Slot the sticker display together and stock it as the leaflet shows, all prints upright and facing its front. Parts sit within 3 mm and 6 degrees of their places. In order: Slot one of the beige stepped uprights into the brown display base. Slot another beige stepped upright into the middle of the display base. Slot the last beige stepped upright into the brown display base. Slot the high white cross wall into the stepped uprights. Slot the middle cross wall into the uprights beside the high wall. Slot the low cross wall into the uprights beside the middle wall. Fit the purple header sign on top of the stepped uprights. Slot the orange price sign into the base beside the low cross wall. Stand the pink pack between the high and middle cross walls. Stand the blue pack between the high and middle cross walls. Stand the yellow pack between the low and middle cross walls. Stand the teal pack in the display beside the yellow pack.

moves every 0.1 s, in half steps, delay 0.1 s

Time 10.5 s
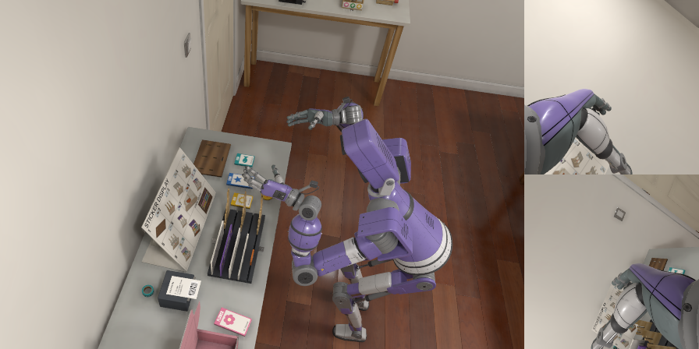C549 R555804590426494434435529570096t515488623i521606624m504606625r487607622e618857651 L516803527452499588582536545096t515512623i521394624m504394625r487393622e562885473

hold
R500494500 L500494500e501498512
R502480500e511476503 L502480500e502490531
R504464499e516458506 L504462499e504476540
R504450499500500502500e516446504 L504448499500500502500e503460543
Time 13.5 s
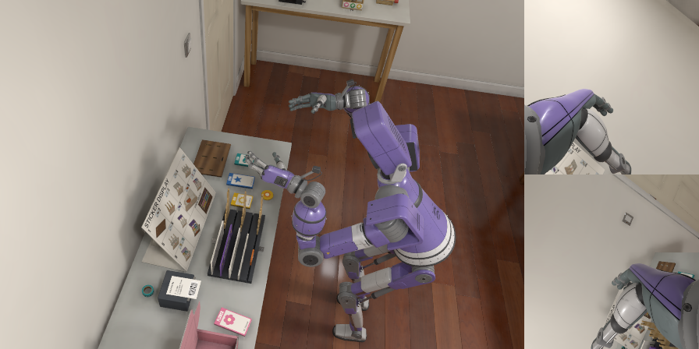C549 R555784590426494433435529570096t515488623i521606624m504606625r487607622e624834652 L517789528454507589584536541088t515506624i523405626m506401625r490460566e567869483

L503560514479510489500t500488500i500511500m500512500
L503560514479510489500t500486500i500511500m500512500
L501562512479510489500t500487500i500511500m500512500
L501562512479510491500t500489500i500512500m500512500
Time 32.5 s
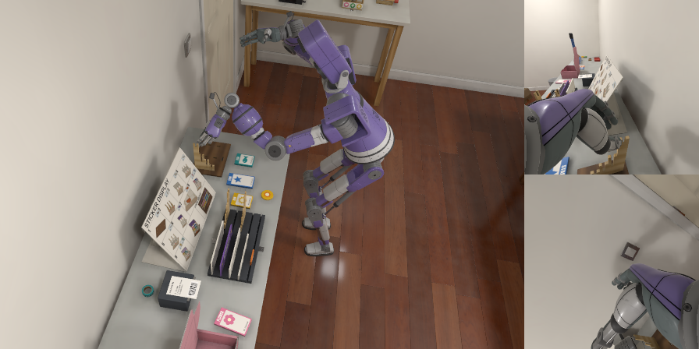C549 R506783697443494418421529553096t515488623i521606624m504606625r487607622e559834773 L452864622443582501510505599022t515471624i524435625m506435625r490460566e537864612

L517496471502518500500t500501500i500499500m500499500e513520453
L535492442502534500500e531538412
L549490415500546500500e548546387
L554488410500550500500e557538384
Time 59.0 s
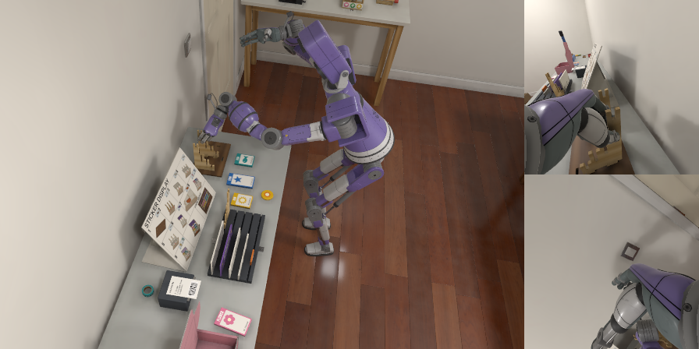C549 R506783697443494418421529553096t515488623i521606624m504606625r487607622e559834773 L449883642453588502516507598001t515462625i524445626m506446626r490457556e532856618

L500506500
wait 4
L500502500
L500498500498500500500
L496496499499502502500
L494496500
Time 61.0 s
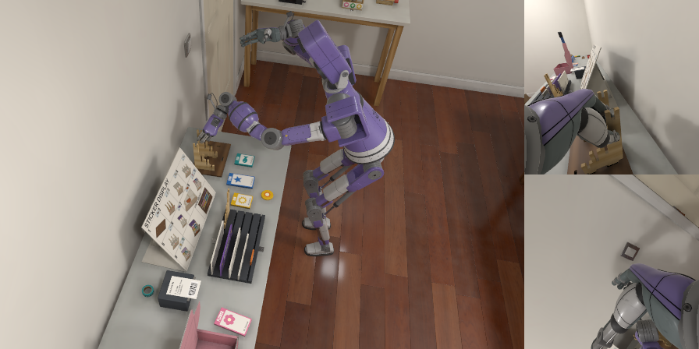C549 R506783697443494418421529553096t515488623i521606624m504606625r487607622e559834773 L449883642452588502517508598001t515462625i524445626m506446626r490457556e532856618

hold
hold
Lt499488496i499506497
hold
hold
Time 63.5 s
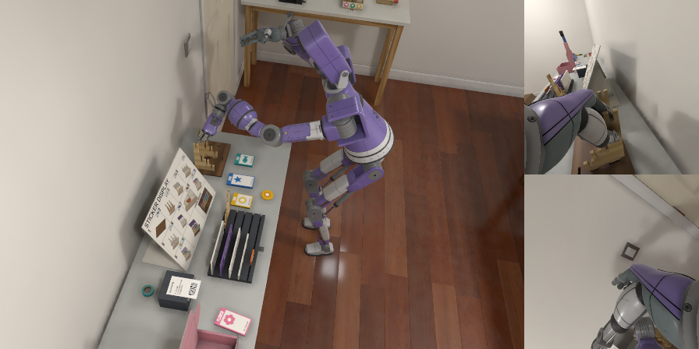C549 R506783697443494418421529553096t515488623i521606624m504606625r487607622e559834773 L449883642458591502515505599001t515462625i524446625m506446626r490457556e531853620

hold
Lt501488496m500508496
hold
hold
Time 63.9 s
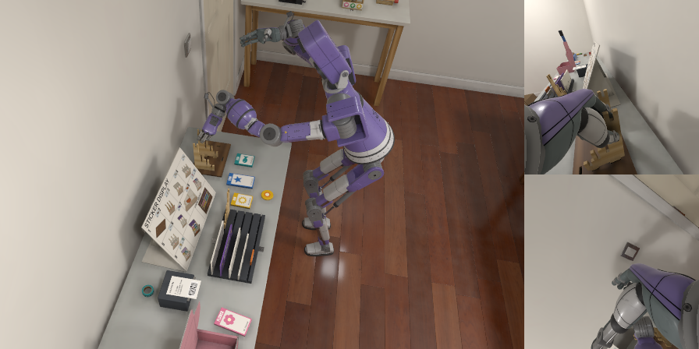C549 R506783697443494418421529553096t515488623i521606624m504606625r487607622e559834773 L449883642458591502515505599001t515462625i524446625m507446626r490457556e531852620

L500502500
L500506500
L500508500e499494494
L500508500e496492493
hold
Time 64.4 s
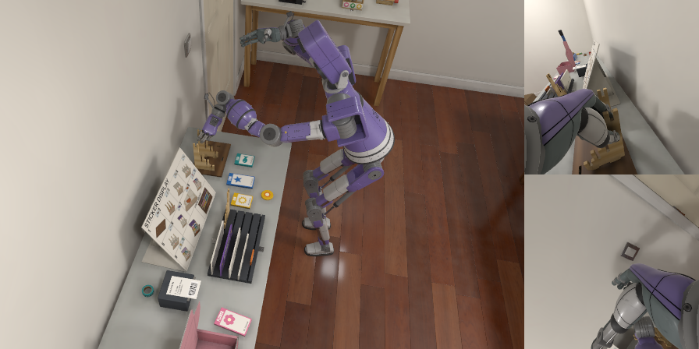C549 R506783697443494418421529553096t515488623i521606624m504606625r487607622e559834773 L449884642459591502515505599001t515462625i524446625m507446626r490457556e531852620

hold
L500500500i499504499
hold
hold
L500504500
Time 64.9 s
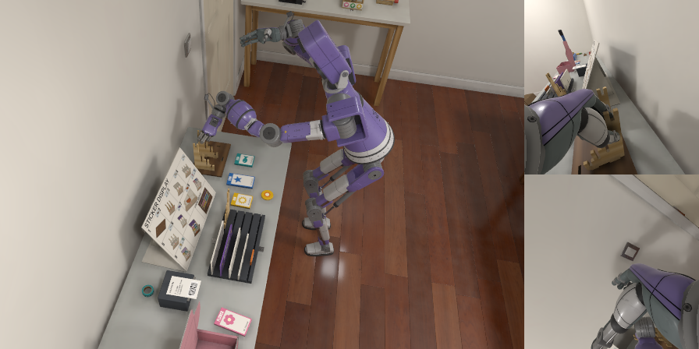C549 R506783697443494418421529553096t515488623i521606624m504606625r487607622e559834773 L449884642458591502515505599002t515462625i524445625m507446626r490457556e531851619

L500506498
L500506498
hold
hold
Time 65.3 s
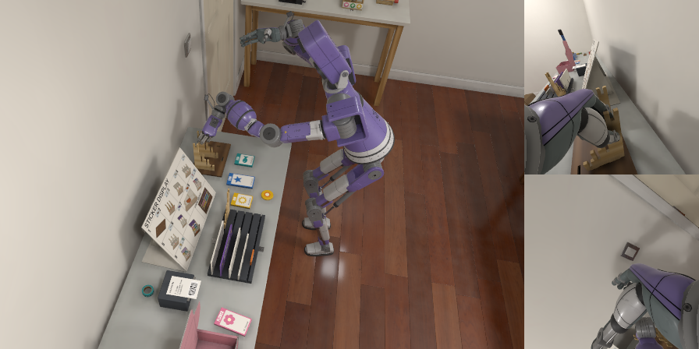C549 R506783697443494418421529553096t515488623i521606624m504606625r487607622e559834773 L449885642458591502515505599002t515462625i524445626m507446626r490457556e531852619

Lt500491497i499504499m499506497
Lt500497499i500501500m500502499
Lt500501500i500499500m500499500
L500500500t500501500i500498500
Lt500502500i500498500m500498500
Lt500502500i500497500m500497500
Lt500505500i500495500m500493500r500501501
L502496501t500507500i500492500m500490500r500501505
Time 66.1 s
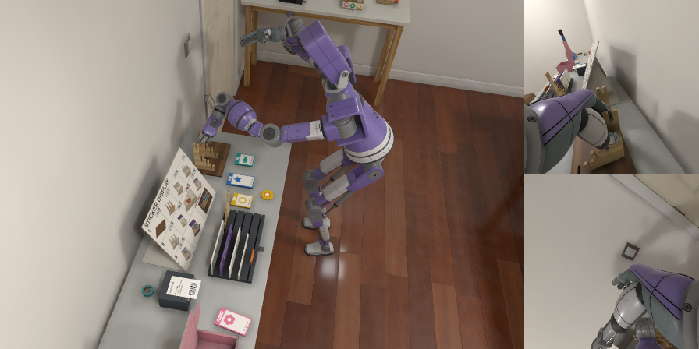C549 R506783697443494418421529553096t515488623i521606624m504606625r487607622e559834773 L449885642459591502515505599007t515465625i524443626m507444626r490457556e531852619

L508478500r500501505
L514460498m499496500r500501505
L518448498r500501505
L518448499m499500499r500501504
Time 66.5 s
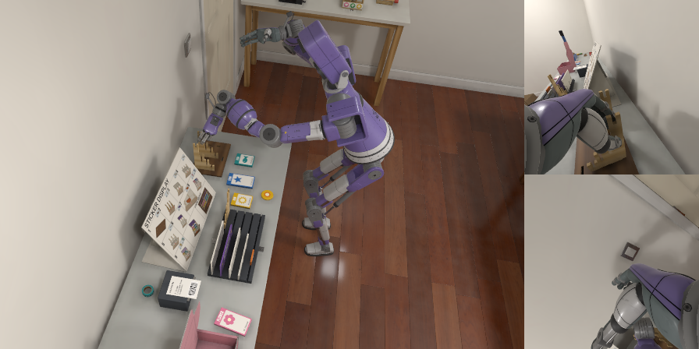C549 R506783697443494418421529553096t515488623i521606624m504606625r487607622e559834773 L451881642458591502515505599022t515472625i524435626m507434626r490458561e530851617

L518452499r500501503
L515460500
L508474500
L504488499
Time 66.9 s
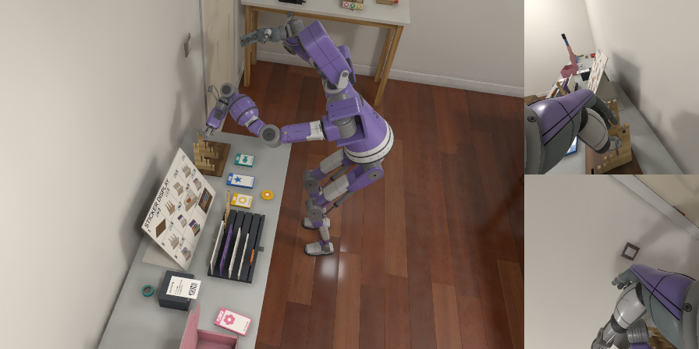C549 R506783697443494418420529553096t515488623i521606624m504606625r487607622e559834773 L454871642458591502515505599023t515472625i524435626m506434625r490460566e529849615

hold
hold
hold
hold
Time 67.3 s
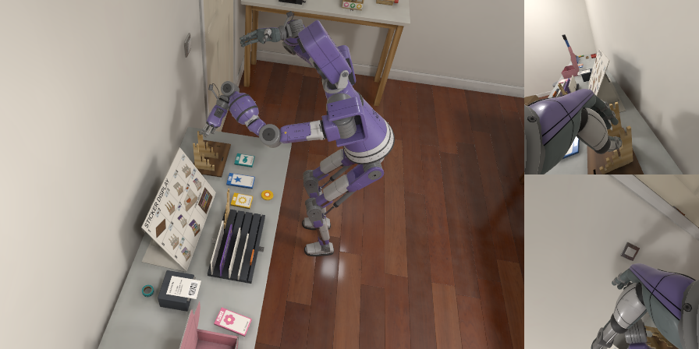C549 R506783697443494418421529553096t515488623i521606624m504606625r487607622e559834773 L455869642458591502515505599023t515472625i524435626m506434625r490460566e529848615

L508498467500516500500i500499499e504512443
L520496431500532500500e515526387
L528496400502544500500i500499500e531532352
L533494393502550500500e547526346
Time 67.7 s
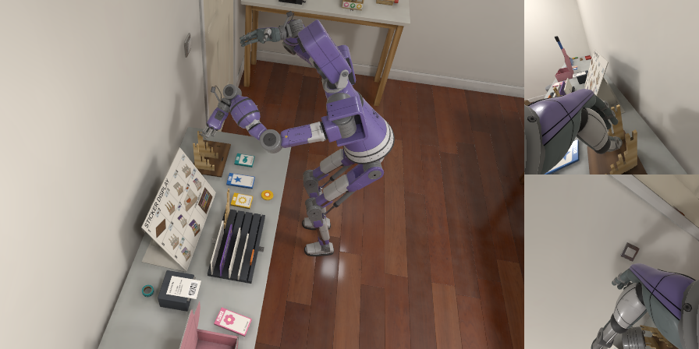C549 R506784697443494418420529553096t515488623i521606624m504606625r487607622e559834773 L456869636459591506526505597023t515472625i524435625m506434625r490460566e531851604

L533492393500552500500e562516346
L533492395500552498500e573504358
L531494395500552498500e584494367
L532492391502552500500e596484375
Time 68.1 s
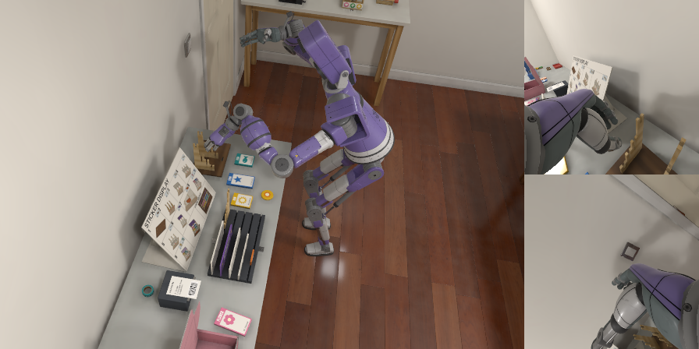C549 R506784697443494418420529553096t515488623i521606624m504606625r487607622e559834773 L464868614464591521558505581023t515472625i524434625m506434625r490460566e543855573

L532494391502552500500e601474388
L530490391502552500500
L531492393500552500500
L530492391500552500500
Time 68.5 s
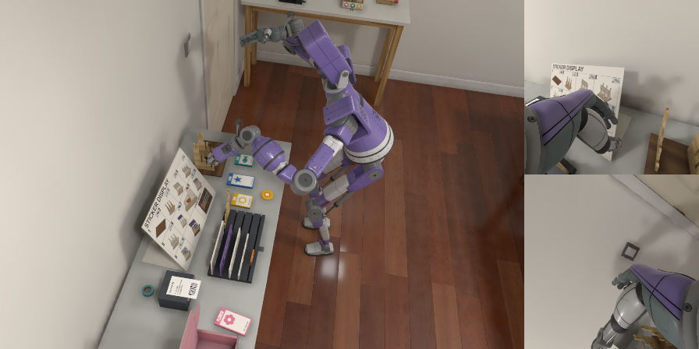C549 R506783697443494418420529553096t515488623i521606624m504606625r487607622e559834773 L471866593475591533584504554023t515472625i524434625m506434625r490460566e563850550

L530492391502552500500
L529490394502552500500
L527492396502550500500
L528492400500550500500
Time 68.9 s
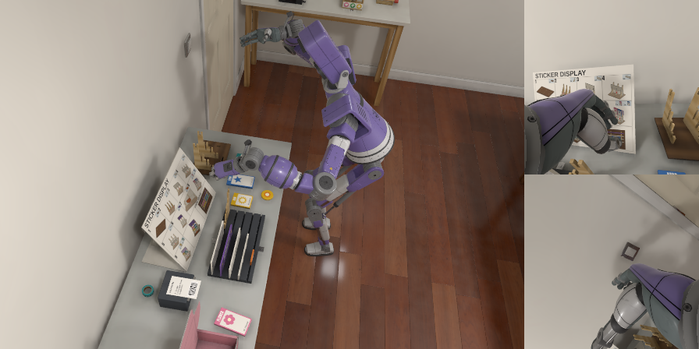C549 R506783697443494418420529553096t515488623i521606624m504606625r487607622e559834773 L478864570488591540598504519023t515472625i524434625m506434625r490460566e579841540

L524492416500544502500
L519494435500534502500
L512500464500520500500
L505500486500510498500
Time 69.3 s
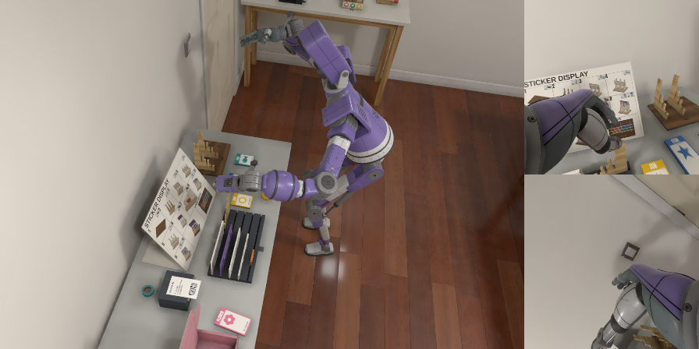C549 R506783697443494418421529553096t515488623i521606624m504606625r487607622e559834773 L484863553500590543599505489023t515472625i524434625m506434625r490460566e578840540

hold
L500500500
hold
hold
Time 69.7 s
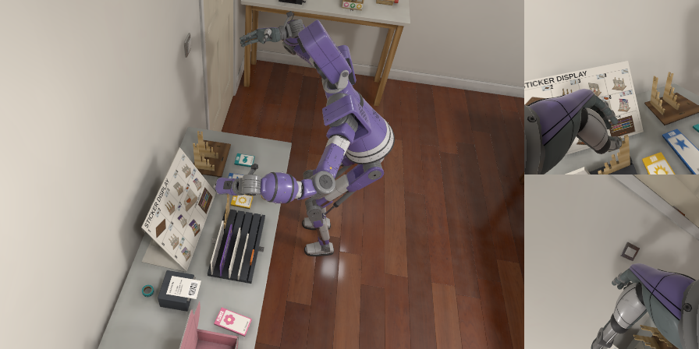C549 R506783697443494418421529553096t515488623i521606624m504606625r487607622e559834773 L485863551503590543599504485023t515472625i524434625m506434625r490460566e576840541

L501522506
L501544512498500500500
L502556514
L501554512
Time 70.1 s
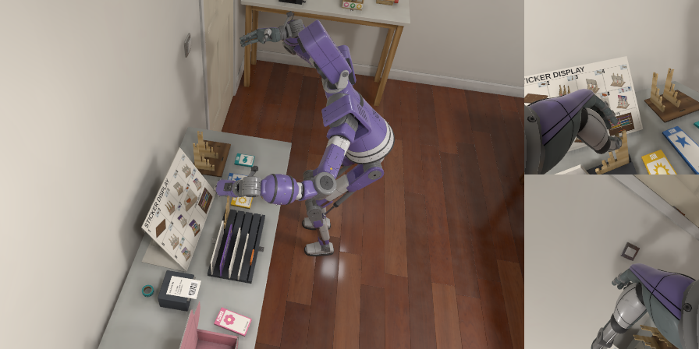C549 R506783697443494418421529553096t515488623i521606624m504606625r487607622e559834773 L485868552503591542599504485023t515472625i524434625m506434625r490460566e577842541

L503552512
L503546512500500502500t500495499i500503500m500502500
L502528508i500505500m500504500
L499512502
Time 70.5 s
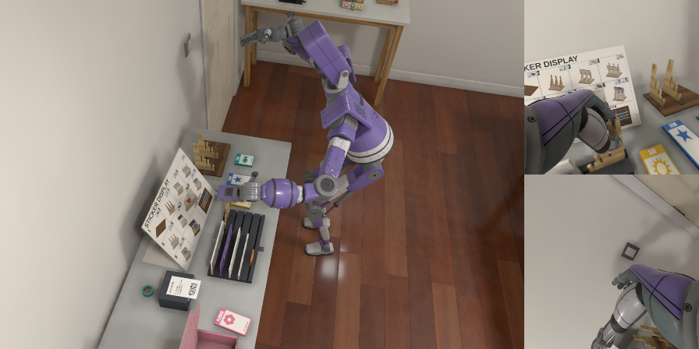C549 R506783697443494418421529553096t515488623i521606624m504606625r487607622e559834773 L485879555502591542599505485020t515470624i524435626m506435625r490460566e580845541

L498502500t500497500i500501500m500501500
Lt500493498i499503499m500502499r500500498
Lt500497500i500504500m500504500r500500501
Lt500498500i500505500r500500501
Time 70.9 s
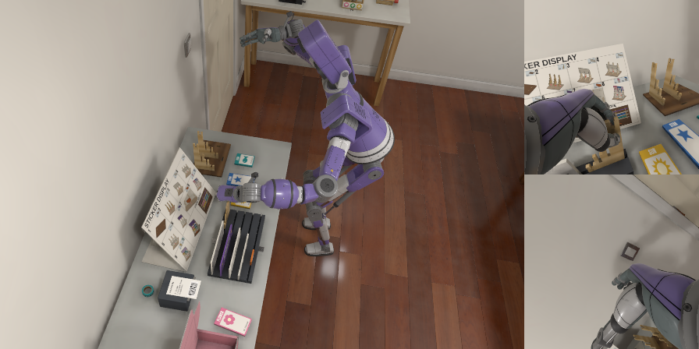C549 R506783697443494418421529553096t515488623i521606624m504606625r487607622e559834773 L485879555502591542599505485010t515464623i523440625m506438625r490460565e580846541

Lt500500501i500504500m500503501
Lt500498501i500505500m500504500
Lt500497500i500505500m500505500
Lt500499500i500502500m500505500
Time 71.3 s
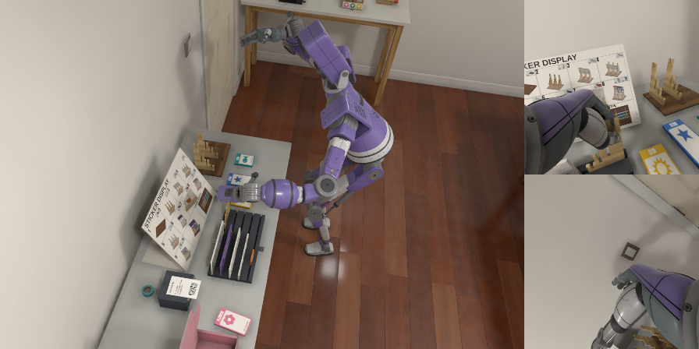C549 R506783697443494418421529553096t515488623i521606624m504606625r487607622e559834773 L485879555502591542599505485005t515464625i524445626m506443625r490460566e580846541

Lt500501500i500500499m500505500
Lt500495499i499503499m500501499
Lt501489497i499505499m500501498r500500498
Lt501485495i499507498m500503497r500500497
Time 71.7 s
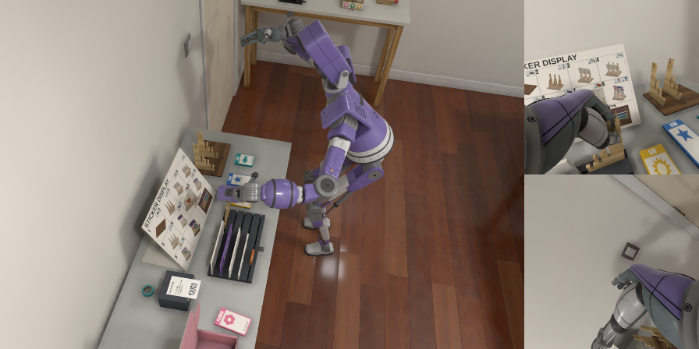C549 R506783697443494418421529553096t515488623i521606624m504606625r487607622e559834773 L485879555502591542599505485003t515464625i524446626m506446626r490460566e580846541

Lm500505497r500500497
Lt501488496i498508497r500500497
Lr500500497
Lm499505498r500500497
hold
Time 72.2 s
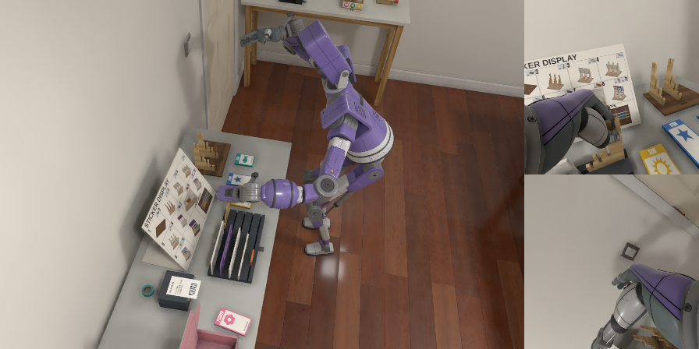C549 R506783697443494418421529553096t515488623i521606624m504606625r487607622e559834773 L485879555502591542599505485002t515462624i524446626m507445625r490460562e580846541

L500496500r500499497
L500476502e501484496
L500452508500498500500
L495436530498492500500r500499498
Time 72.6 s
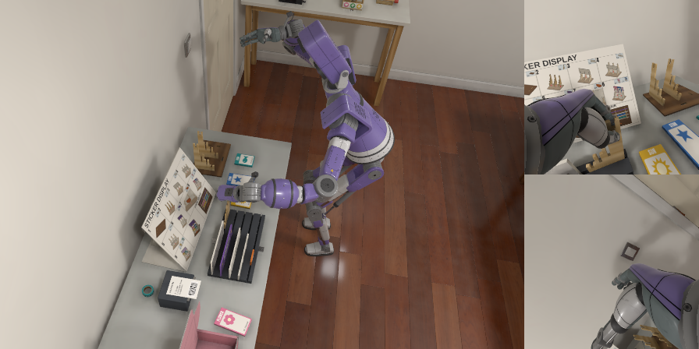C549 R506783697443494418421529553096t515488623i521606624m504606625r487607622e559834773 L485878555502591542599505485002t515462624i524446626m506446625r490459558e580845540

L493436555498486500500
L491432577499480502500
L489430585499476502500r500499499
L487430588499476502500
